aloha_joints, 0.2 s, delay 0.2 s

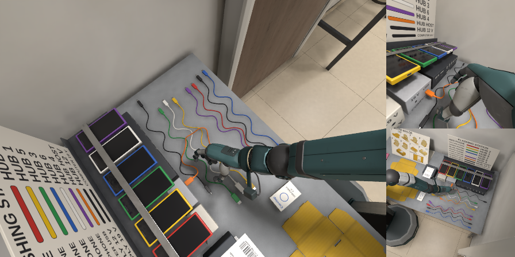R joints -36 69 85 -24 41, 601 429 99, 3 51 -86, 99 7 8, 44, tips 15 6 122, 15 87 122, 6 43 75. Torso joints 814. Base. Camera 552 484 719, 26 -17 -95, -66 -75 -5
[-0.622, 1.209, 1.475, -0.421, 0.711, 0.46, 0.015, 0.006, 0.122, 0.015, 0.087, 0.122, 0.006, 0.043, 0.075, 0.814, 0.000, 0.000, 0.000]

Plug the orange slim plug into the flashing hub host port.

[-0.577, 1.121, 1.586, -0.319, 0.268, 0.20, 0.017, 0.025, 0.106, 0.017, 0.069, 0.107, 0.006, 0.043, 0.075, 0.814, 0.000, 0.000, 0.000]
